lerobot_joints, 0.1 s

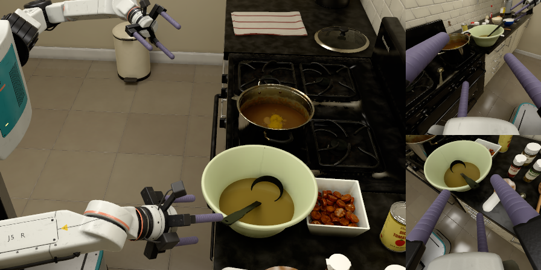R joints 137 82 43 103 117 39 -89, 686 -377 201, 68 54 -50, 72 -37 58, 88. L joints 139 112 50 130 117 40 -48, 533 298 249, 67 -73 -16, -72 -68 13, 116. Torso joints 748. Camera 722 -1035 989, -4 77 -64, 100 6 1
{"right_j1.pos": 137.2, "right_j2.pos": 81.5, "right_j3.pos": 42.9, "right_j4.pos": 103.2, "right_j5.pos": 117.2, "right_j6.pos": 39.3, "right_j7.pos": -89.2, "right_grip.pos": 76, "left_j1.pos": 139.3, "left_j2.pos": 112.2, "left_j3.pos": 49.6, "left_j4.pos": 130.1, "left_j5.pos": 116.8, "left_j6.pos": 40.5, "left_j7.pos": -47.6, "left_grip.pos": 100, "t1.pos": 748.0}

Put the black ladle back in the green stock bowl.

{"right_j1.pos": 141.1, "right_j2.pos": 85.2, "right_j3.pos": 43.3, "right_j4.pos": 104.4, "right_j5.pos": 112.3, "right_j6.pos": 44.8, "right_j7.pos": -88.2, "right_grip.pos": 80, "left_j1.pos": 139.3, "left_j2.pos": 112.1, "left_j3.pos": 49.5, "left_j4.pos": 130.0, "left_j5.pos": 116.8, "left_j6.pos": 40.4, "left_j7.pos": -47.5, "left_grip.pos": 100, "t1.pos": 748.0}
